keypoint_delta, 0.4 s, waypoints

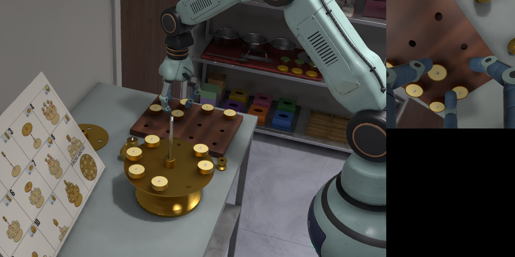R -3 800 1279, 0 100 -1, -100 0 2, 54, tips 0 -35 146, 31 17 147, -30 18 146. Base. Camera 901, 3 57 82, 100 -6 0

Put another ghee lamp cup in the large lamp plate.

R509531537504499492496499510t500499500i500500500m500500500 B500500500
